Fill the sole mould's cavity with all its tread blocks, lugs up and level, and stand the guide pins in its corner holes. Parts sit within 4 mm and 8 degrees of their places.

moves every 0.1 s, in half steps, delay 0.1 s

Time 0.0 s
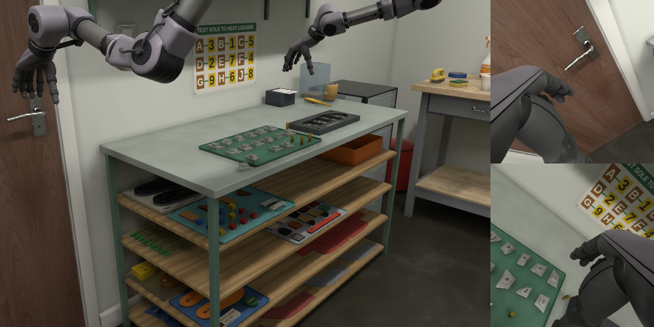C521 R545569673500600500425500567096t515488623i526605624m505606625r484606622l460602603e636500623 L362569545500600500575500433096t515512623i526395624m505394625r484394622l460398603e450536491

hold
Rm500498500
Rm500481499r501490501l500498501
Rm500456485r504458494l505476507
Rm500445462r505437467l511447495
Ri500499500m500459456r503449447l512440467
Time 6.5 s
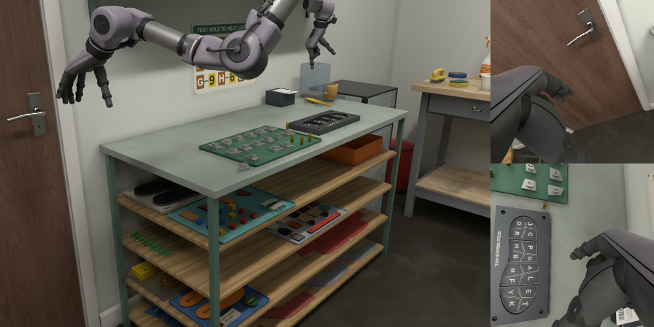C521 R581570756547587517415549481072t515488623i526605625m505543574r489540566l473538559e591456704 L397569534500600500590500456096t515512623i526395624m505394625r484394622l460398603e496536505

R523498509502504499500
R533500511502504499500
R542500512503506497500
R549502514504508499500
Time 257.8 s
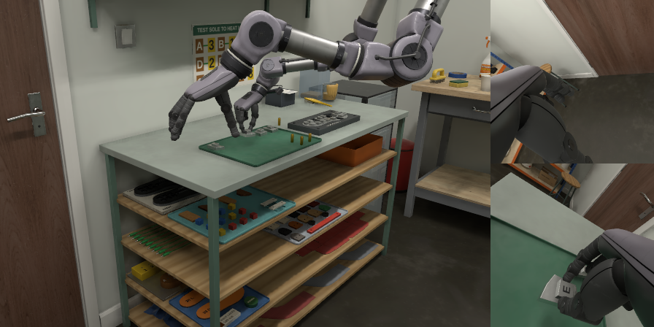C521 R497621653496600496416494446010t515529624i522562626m505545562r488542556l472540551e591547651 L474569470500600500600500500096t515512623i526395624m505394625r484394622l460398603e578536486

B526472433
B528469427
B529468423
B528469425
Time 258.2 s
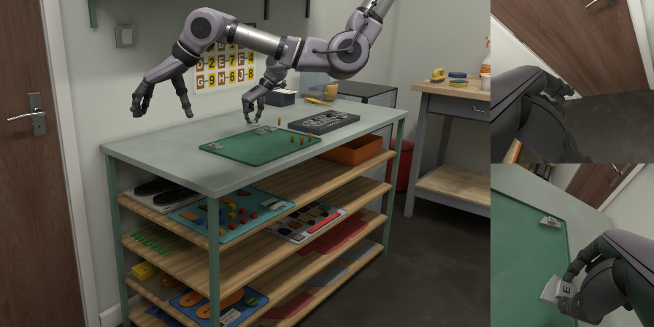C521 R504620689495600497407494464010t515529624i522562626m505545562r488542556l472540551e596547667 L446569513500600500598500481096t515512623i526395624m505394625r484394622l460398603e552536507

B527469427
B525472435
B521477444
B516483458
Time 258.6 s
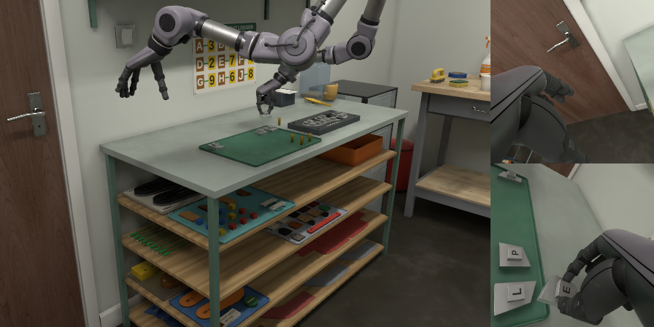C521 R518620723494600498402494483010t515529624i522562626m505545562r488542556l472540551e604547683 L426569562500600500592500461096t515512623i526395624m505394625r484394622l460398603e529536536

R500502494 B510489472
B505495486
hold
hold
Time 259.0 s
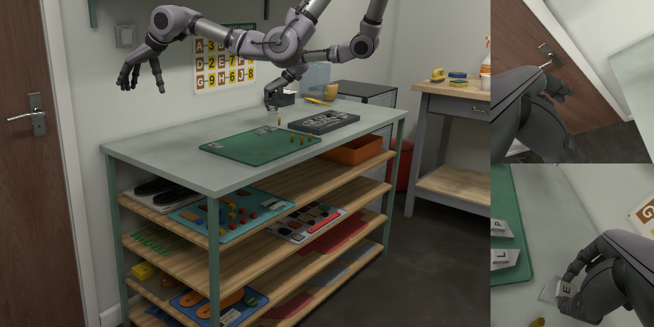C521 R525620734494600498401494490010t515529624i522562626m505545562r488542556l472540551e609547690 L422569580500600500589500455096t515512623i526395624m505394625r484394622l460398603e521536550

hold
hold
hold
hold
R512498505500514500500
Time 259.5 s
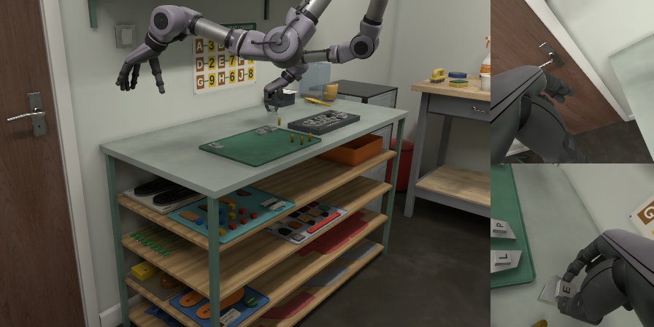C521 R525620733494600498401494490010t515529624i522562626m505545562r488542556l472540551e609547689 L422569579500600500589500455096t515512623i526395624m505394625r484394622l460398603e521536549

R527496511501528502500
R546496514501544502500
R555494519501556502500
R561494522503564503500
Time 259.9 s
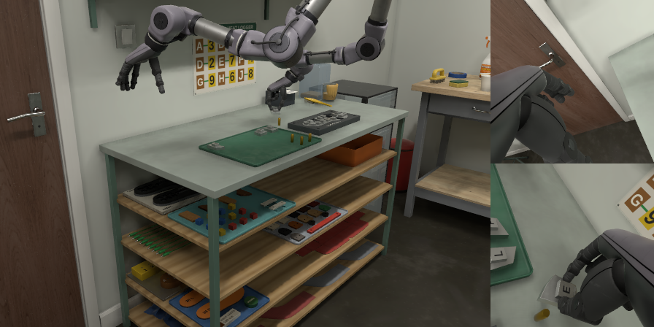C521 R530620735494600500400494508010t515529624i522562626m505545562r488542556l472540551e616548686 L422569579500600500589500455096t515512623i526395624m505394625r484394622l460398603e521536549

R566492522503570503500
R569494523504572502500
R568494524504572502500
R568494524504572502500
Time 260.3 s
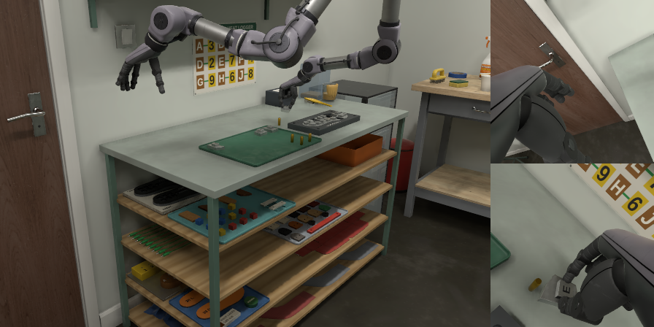C521 R543618740493600504415492553009t514529624i522561625m505545562r488542556l472540551e628550678 L422569579500600500589500455096t515512623i526395624m505394625r484394622l460398603e521536549

R568496524506574500500
R566498525506574500500
R566500525506572500500
R567500527506572498500
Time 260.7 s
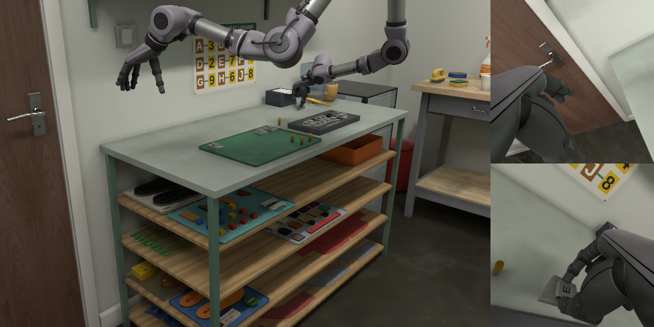C521 R557617745496599509452490587009t514529624i522561625m505545562r488542556l472540551e634550672 L422569579500600500589500455096t515512623i526395624m505394625r484394622l460398603e521536549

R569500526505574496500
R567500527505576496500
R570502527505576496500
R567500527505574496500
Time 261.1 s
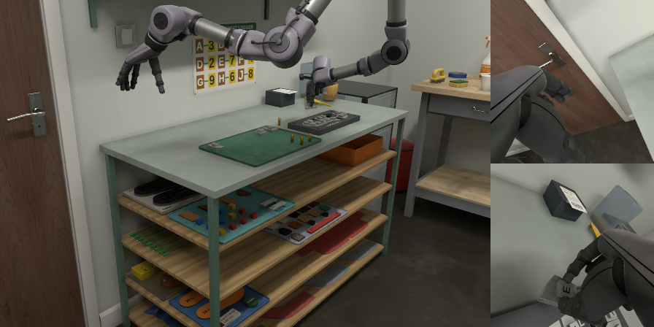C521 R572617750502599513501487599009t514529624i522561625m505545562r488542556l472540551e633550673 L422569579500600500589500455096t515512623i526395624m505394625r484394622l460398603e521536549

R567500527502572496500
R565500527502570496500
R565502527500570494500
R559506523500564494500
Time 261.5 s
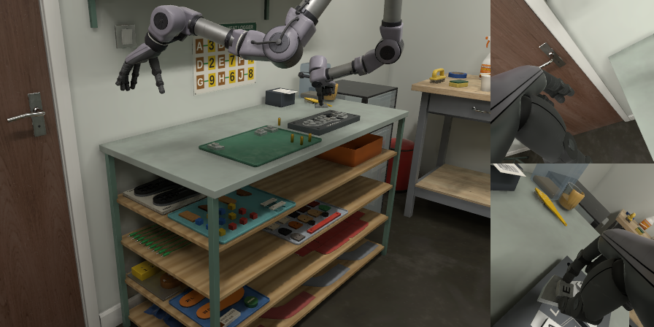C521 R586617756509599512549485586009t514529624i522561625m505545562r488542556l472540551e629550678 L422569579500600500589500455096t515512623i526395624m505394625r484394622l460398603e521536549

R549510521500554494500
R536524514499540496500
R523534509500526497500t502510498i499491498r500501499l500501499
R510536502
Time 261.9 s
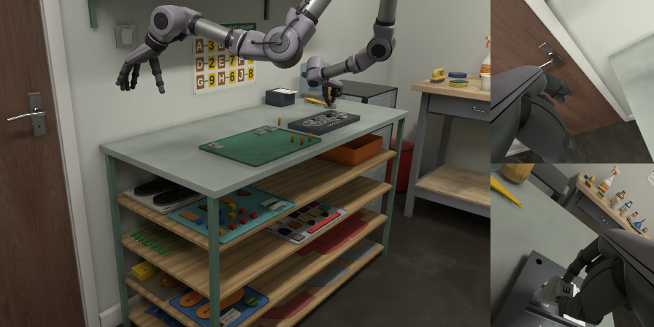C521 R596620760516599507577483561009t514529624i522561625m505545562r488542556l472540551e623548686 L422569579500600500589500455096t515512623i526395624m505394625r484394622l460398603e521536549

R503528497
R499516498
hold
hold
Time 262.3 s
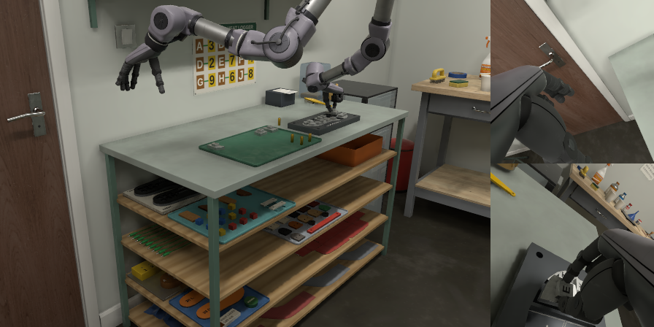C521 R597626760517598507580483557009t514529624i522561626m505545562r488543555l472540550e619548687 L422569579500600500589500455096t515512623i526395624m505394625r484394622l460398603e521536549

hold
hold
R503504500500502500500
R503508500
R501508502
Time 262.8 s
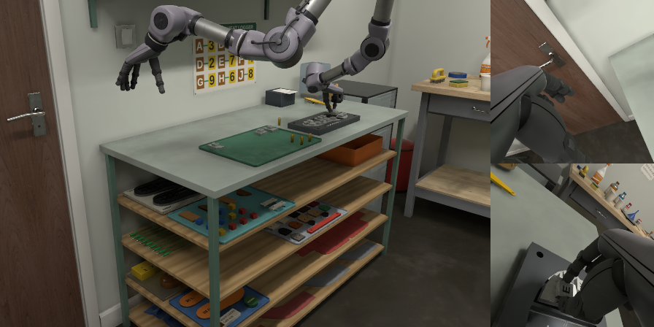C521 R598627760517598507580483557009t514529624i522561626m505545562r488543555l472540550e618548687 L422569579500600500589500455096t515512623i526395624m505394625r484394622l460398603e521536549

hold
R498502501
R497502500
R496502501
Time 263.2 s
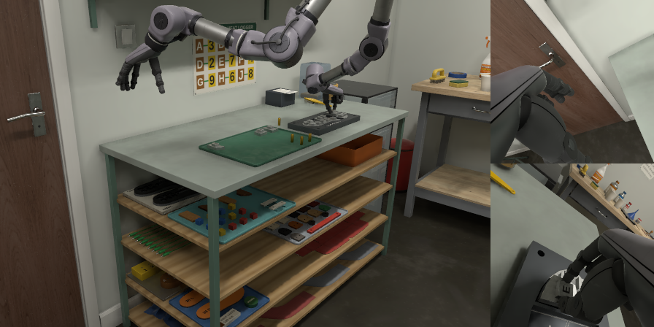C521 R598628760517598506581483557009t514529624i522561626m505545562r488543555l472540550e617548687 L422569579500600500589500455096t515512623i526395624m505394625r484394622l460398603e521536549

R496502501
R498502501500500503500
R500504500
R503504500500500506500
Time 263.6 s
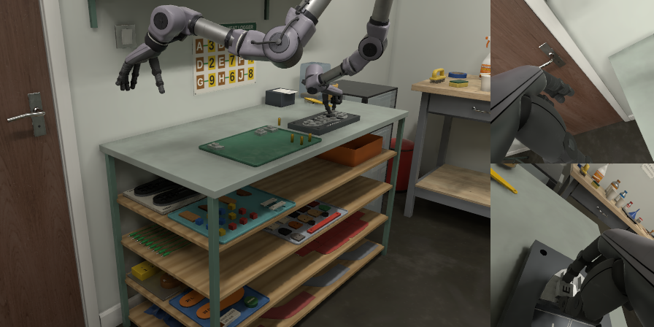C521 R597628760516599506581484557009t514529624i522561626m505545562r488543555l472540550e617548688 L422569579500600500589500455096t515512623i526395624m505394625r484394622l460398603e521536549

R503504500498500510500
hold
R503500500
hold
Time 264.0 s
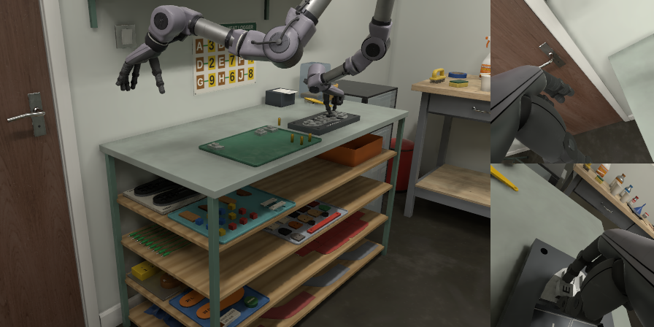C521 R597629760511599506581488557009t514529624i522561626m505545562r488543555l472540550e619548688 L422569579500600500589500455096t515512623i526395624m505394625r484394622l460398603e521536549

hold
R503504500500500506500
R506506500499500511500
R506504500498500513500
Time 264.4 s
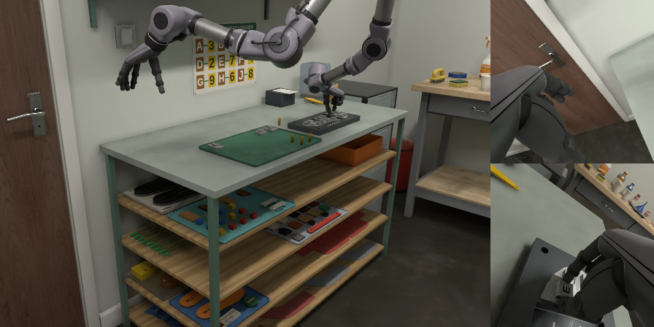C521 R597629760509599505582490557009t514529624i522561626m505545562r488543555l472540550e620548687 L422569579500600500589500455096t515512623i526395624m505394625r484394622l460398603e521536549

R501502502498500510500
R500504500500500506500
R500504500
hold
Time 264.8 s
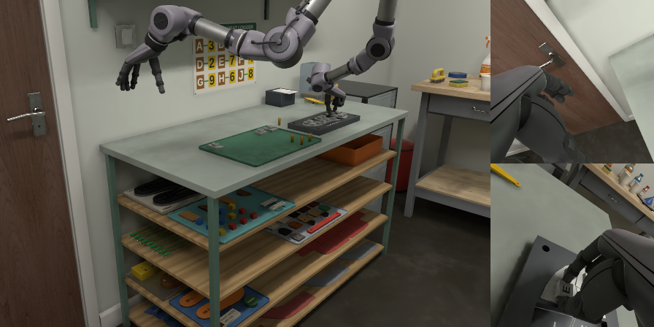C521 R598630760503600504582495557008t514529624i522561626m505545562r488543555l472540550e624548688 L422569579500600500589500455096t515512623i526395624m505394625r484394622l460398603e521536549

hold
R500502500t501505499i499495499
Rt501500500i500499500
Rt500499500i500501500
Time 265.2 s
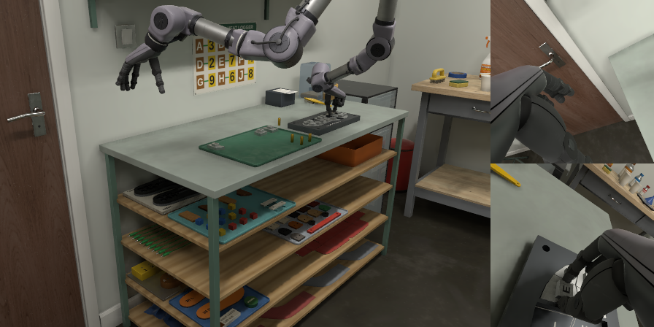C521 R598630760503600504582495557009t514529624i522562626m505545562r488543555l472540550e624548688 L422569579500600500589500455096t515512623i526395624m505394625r484394622l460398603e521536549

hold
R500502500t500498500i500501499
hold
Rt500494500i500505500
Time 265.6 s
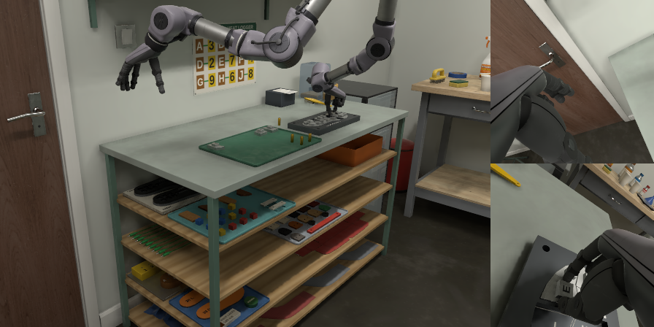C521 R598630760503600504582495557010t514529624i522563626m505545562r488543555l472540550e624548688 L422569579500600500589500455096t515512623i526395624m505394625r484394622l460398603e521536549

Rt501493500
Rt501493500i501506500
Rt500497500
R501500502t500502500i501506501
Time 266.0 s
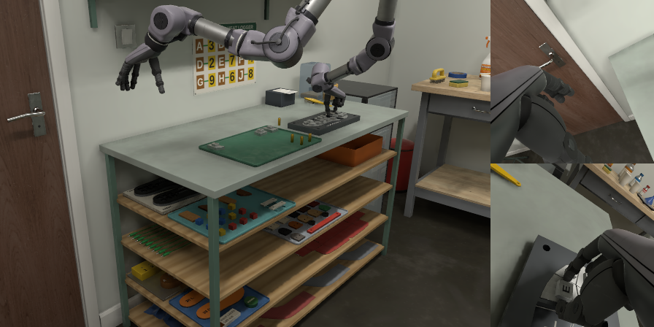C521 R598630760503600504582495557018t515522624i522564625m505545562r488543555l472540550e624548688 L422569579500600500589500455096t515512623i526395624m505394625r484394622l460398603e521536549

R501498502t500504500
R501492502i501507502
R504484502
R504476502
R503470500
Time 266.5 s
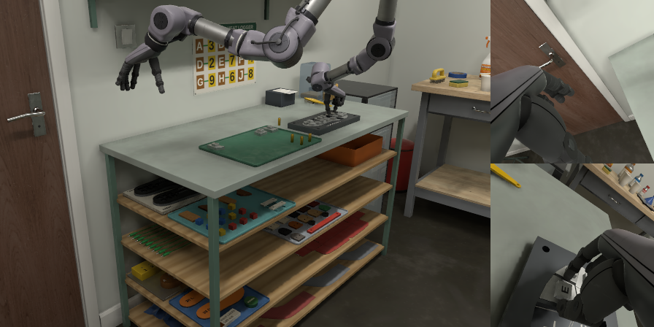C521 R598629760503600505582495557016t515525624i522567626m505545562r488543555l472540550e625548687 L422569579500600500589500455096t515512623i526395624m505394625r484394622l460398603e521536549

R500466500
R498464501i500499499m500499504r500498504l500499503
R500472500i500497499m500499506r500497506l501497505
R500486500i500496499m500500507r500498507l501498506
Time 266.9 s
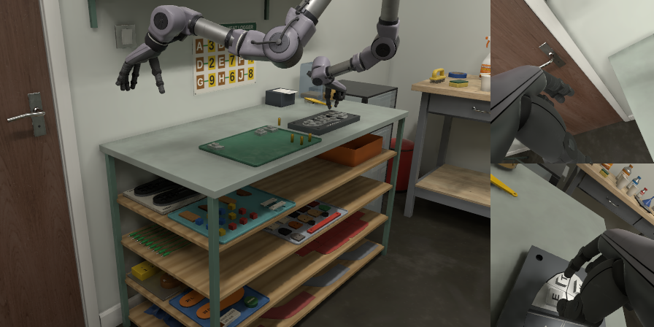C521 R598622760503600505582495557017t515526624i523571626m505544563r488543556l472540551e629547688 L422569579500600500589500455096t515512623i526395624m505394625r484394622l460398603e521536549

Rm500500506r500499506l500499505
Rm500500505r500500504l500500504
R500500500t500501500m500500504r500500503
hold
